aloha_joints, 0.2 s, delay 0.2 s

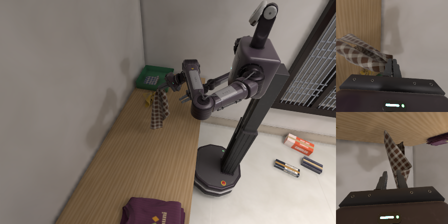R joints -22 28 -26 107 -8 5 12, 432 -45 243, 74 64 -21, -65 76 0, 26. L joints 82 46 -79 122 -78 -55 66, 560 134 477, 82 1 -57, 57 1 82, 2. Torso joints 939. Base. Camera 332 998 1145, 14 -70 -70, -98 -22 2
[1.431, 0.795, -1.377, 2.127, -1.364, -0.954, 1.158, 0.02, -0.382, 0.494, -0.447, 1.868, -0.140, 0.092, 0.205, 0.23, 0.939, 0.000, 0.000, 0.000]

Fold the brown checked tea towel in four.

[1.431, 0.796, -1.377, 2.128, -1.364, -0.955, 1.157, 0.00, -0.382, 0.494, -0.447, 1.868, -0.140, 0.092, 0.205, 0.23, 0.939, 0.000, 0.000, 0.000]
